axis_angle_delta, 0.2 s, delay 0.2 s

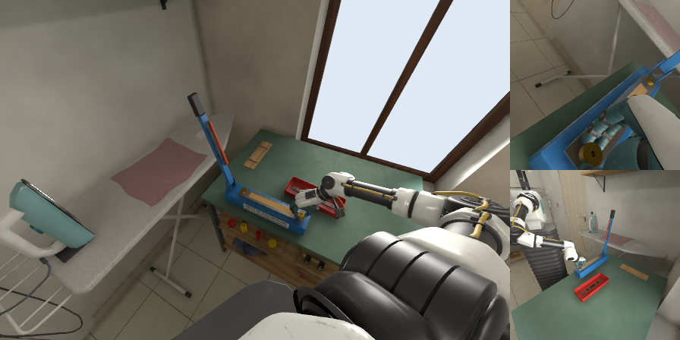R 301 -429 97, 0 0 -100, 63 77 0, 19, tips 14 29 124, 24 61 126, 6 64 125, -10 43 56, -22 42 51. Base. Head -33 46. Camera 57 -48 793, 58 -37 -72, -54 -84 0

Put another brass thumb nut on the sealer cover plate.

position: -0.1 -0.1 -0.2; rotation: 0.01 0.00 -1.00 25.0; gripper: 0.4; thumb: 0.3 1.6 -0.4; index: -0.2 -1.0 -0.3; middle: 0.0 -0.9 -0.3; ring: 0.0 0.0 0.0; little: 0.0 0.0 0.0
base: 0.0 0.0 0.0
